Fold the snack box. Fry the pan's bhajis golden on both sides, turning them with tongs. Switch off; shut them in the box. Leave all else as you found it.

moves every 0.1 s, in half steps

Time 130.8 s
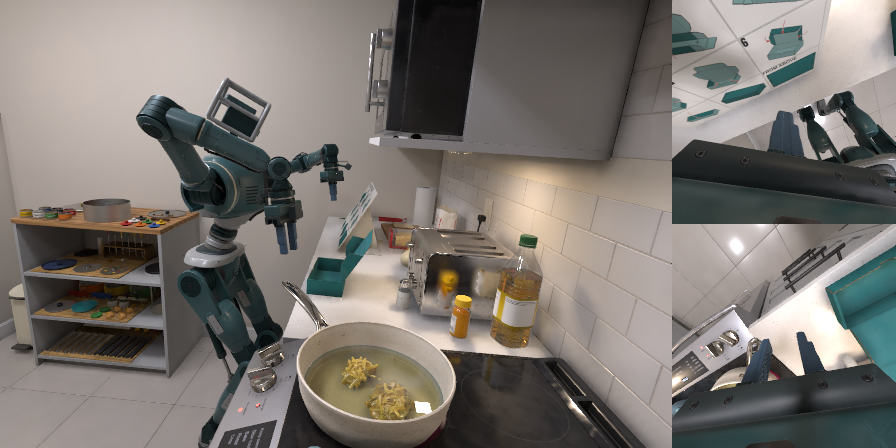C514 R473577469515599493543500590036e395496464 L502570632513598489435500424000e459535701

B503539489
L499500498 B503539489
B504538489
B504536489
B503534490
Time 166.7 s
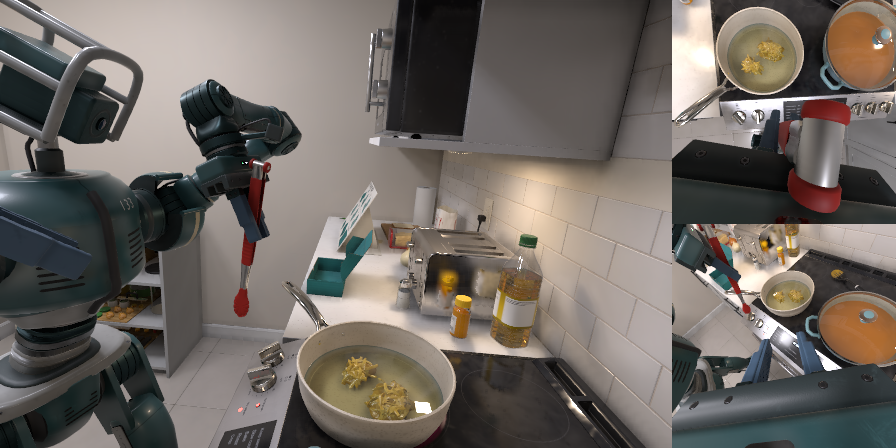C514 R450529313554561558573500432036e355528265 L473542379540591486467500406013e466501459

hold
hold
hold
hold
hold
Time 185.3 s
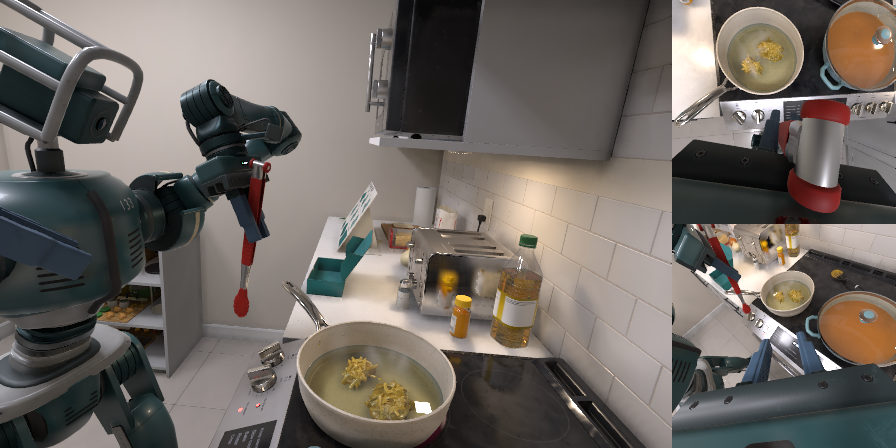C514 R450529313554561558573500432036e355528265 L473542379540591486467500406013e466501459

hold
hold
hold
hold
hold
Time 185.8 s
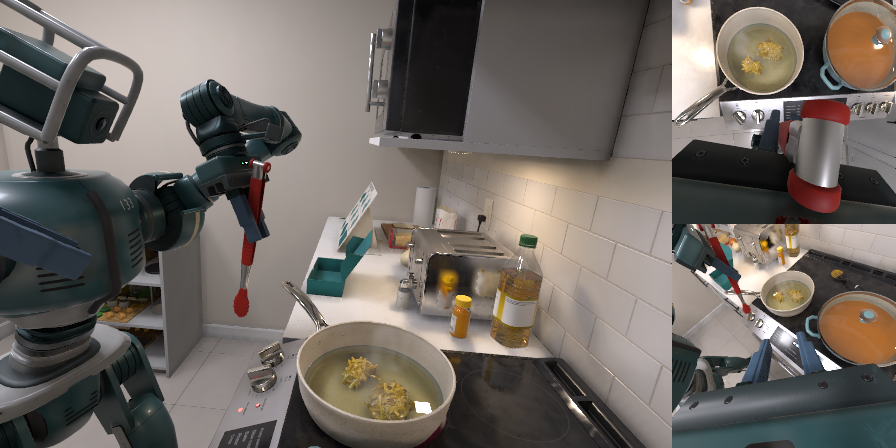C514 R450529313554561558573500432036e355528265 L473542379540591486467500406013e466501459

hold
hold
hold
hold
hold
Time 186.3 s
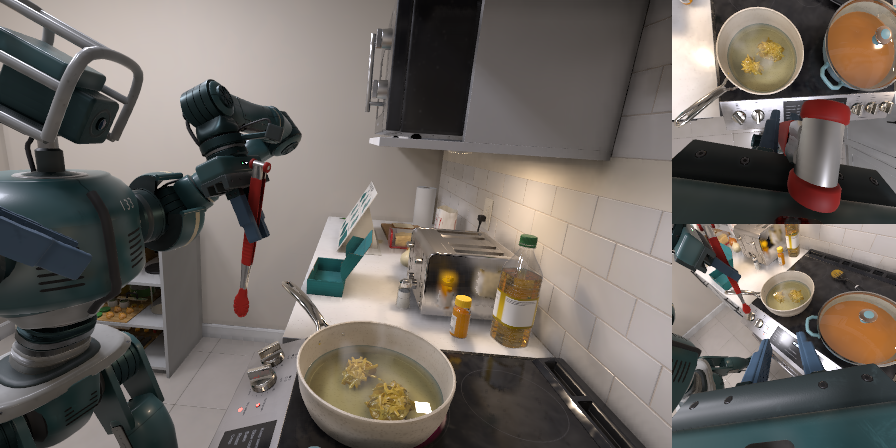C514 R450529313554561558573500432036e355528265 L473542379540591486467500406013e466501459

hold
hold
hold
hold
hold
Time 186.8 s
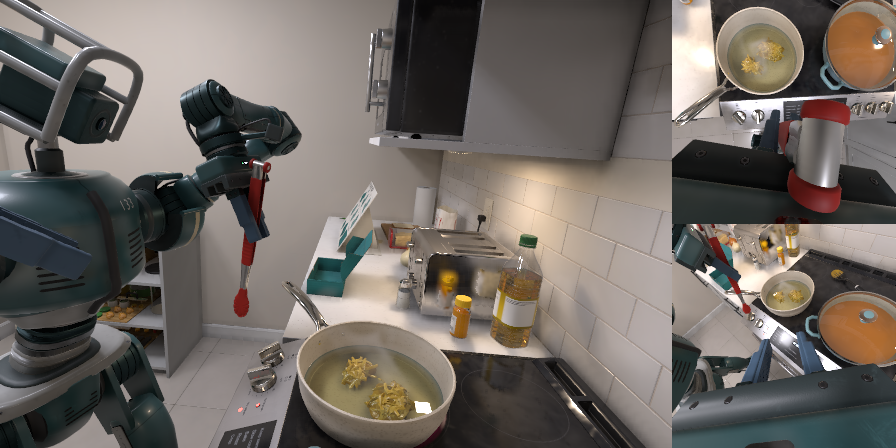C514 R450529313554561558573500432036e355528265 L473542379540591486467500406013e466501459

hold
hold
hold
hold
hold
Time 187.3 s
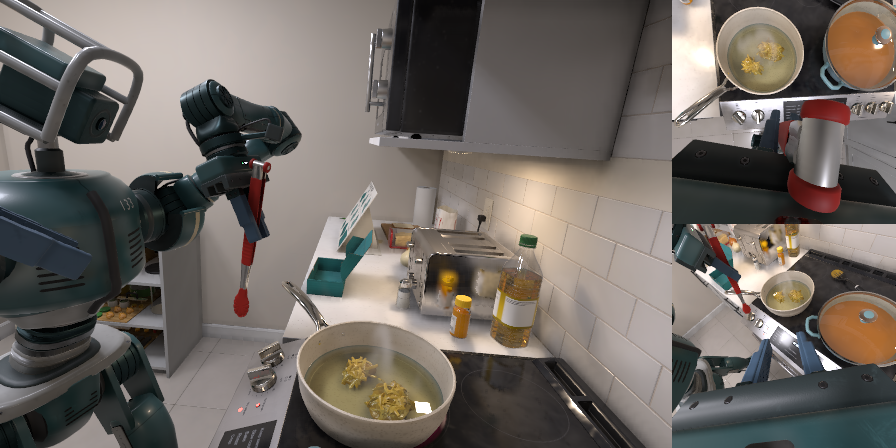C514 R450529313554561558573500432036e355528265 L473542379540591486467500406013e466501459

hold
hold
hold
hold
hold
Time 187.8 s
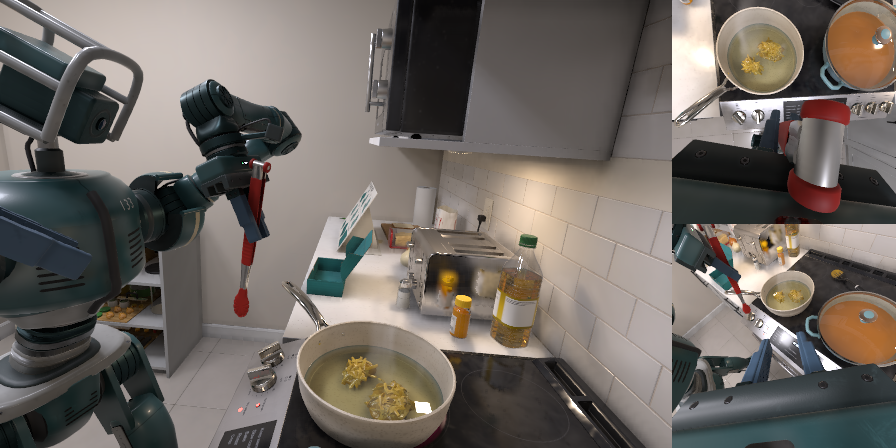C514 R450529313554561558573500432036e355528265 L473542379540591486467500406013e466501459

hold
hold
hold
hold
hold
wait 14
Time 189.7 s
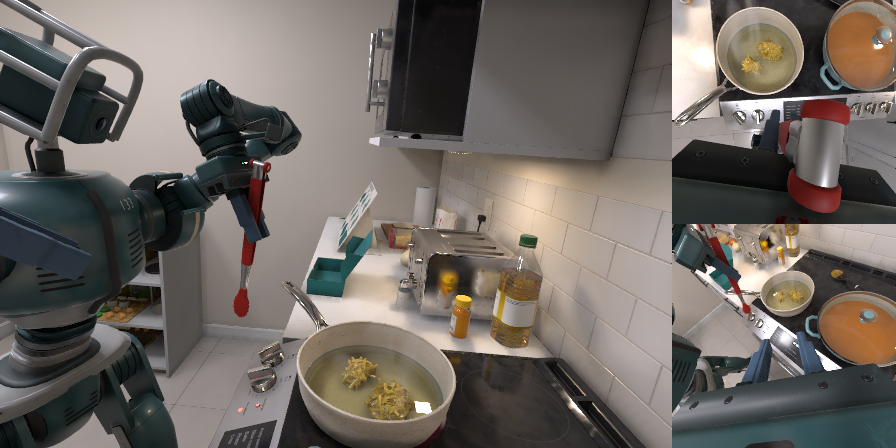C514 R450529313554561558573500432036e355528265 L473542379540591486467500406013e466501459

hold
hold
hold
hold
hold
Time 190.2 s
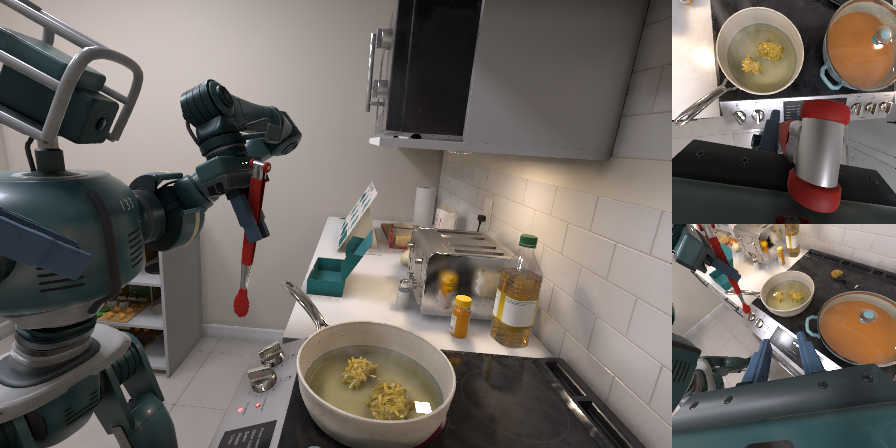C514 R450529313554561558573500432036e355528265 L473542379540591486467500406013e466501459

hold
hold
hold
hold
hold
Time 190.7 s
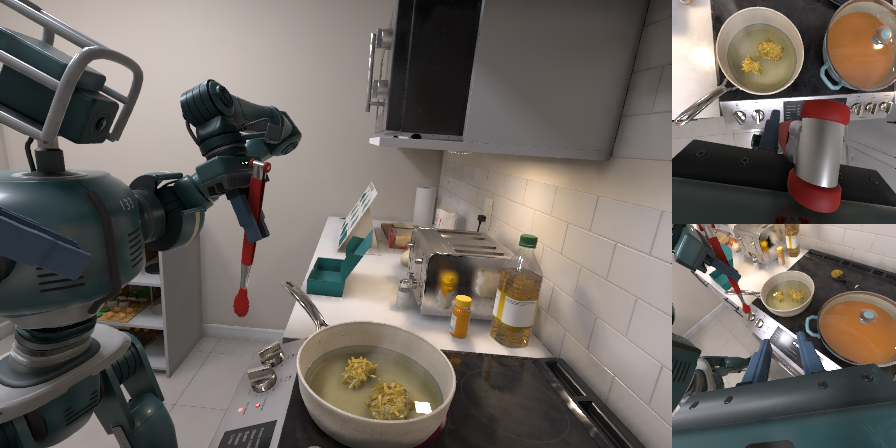C514 R450529313554561558573500432036e355528265 L473542379540591486467500406013e466501459

hold
hold
hold
hold
hold
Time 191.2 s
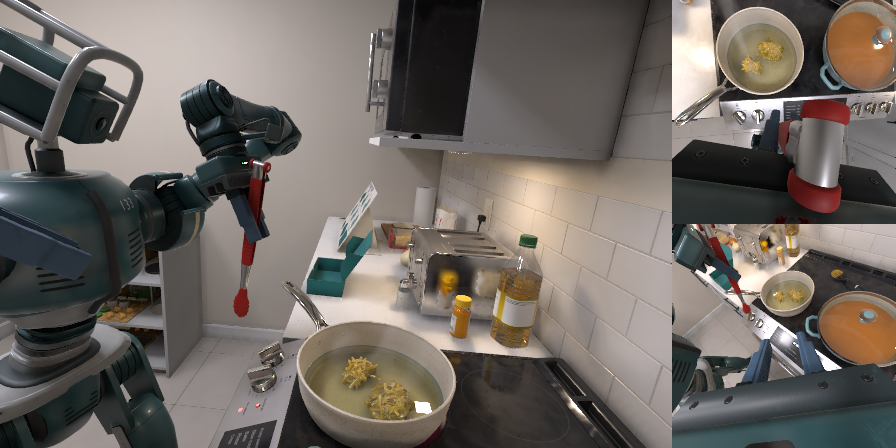C514 R450529313554561558573500432036e355528265 L473542379540591486467500406013e466501459

hold
hold
hold
hold
hold
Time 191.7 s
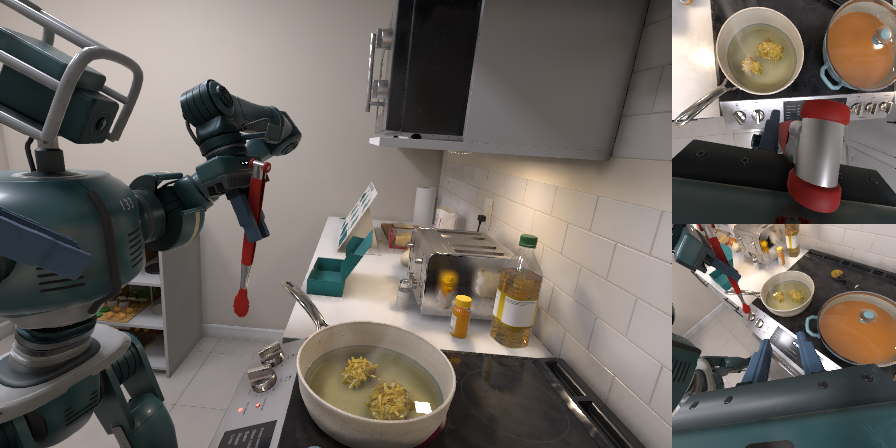C514 R450529313554561558573500432036e355528265 L473542379540591486467500406013e466501459

hold
hold
hold
hold
hold
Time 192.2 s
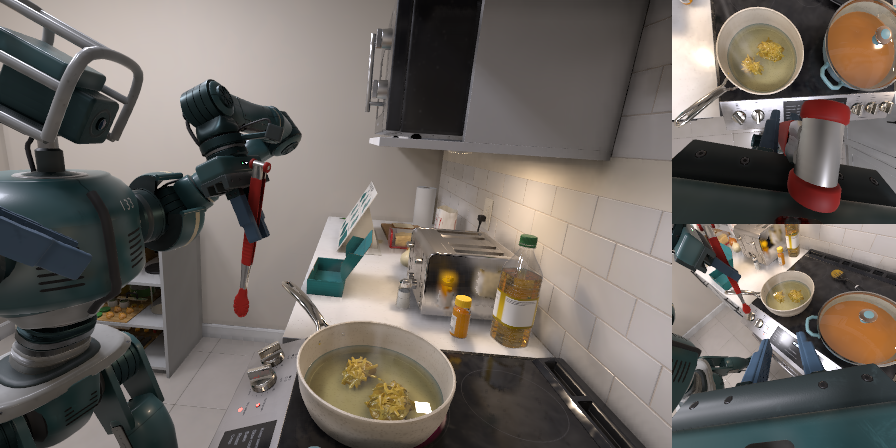C514 R450529313554561558573500432036e355528265 L473542379540591486467500406013e466501459

hold
hold
hold
hold
hold
